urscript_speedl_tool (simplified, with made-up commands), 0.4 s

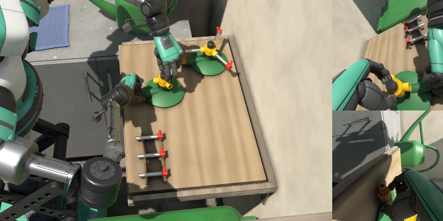R -74 1153 930, 62 75 24, -37 0 93, 9, tips 15 33 123, 16 69 125, 6 45 62, -10 43 56, -22 42 51. L 6 1074 965, -1 100 0, -51 0 86, 31, tips 15 -26 123, 24 -72 125, 6 -72 125, -10 -40 65, -21 -39 59. Base. Camera 1191, 1 80 60, 100 -1 0

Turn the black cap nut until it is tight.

right: speedl(in_tool([0.000, 0.000, 0.000, 0.00, 0.00, 0.00]), a=5)
right: rq_move(255)
right: set_thumb([0.000, 0.000, 0.000])
right: set_index([0.000, 0.000, 0.000])
right: set_middle([0.000, 0.000, 0.000])
right: set_ring([0.000, 0.000, 0.000])
right: set_little([0.000, 0.000, 0.000])
left: speedl(in_tool([0.005, 0.007, 0.003, 0.00, 0.01, -1.53]), a=5)
left: rq_move(162)
left: set_thumb([0.000, 0.013, 0.003])
left: set_index([0.000, -0.001, 0.003])
left: set_middle([0.000, 0.000, 0.003])
left: set_ring([-0.001, 0.000, 0.001])
left: set_little([0.000, 0.000, 0.000])
set_base([0.000, 0.000, 0.000])
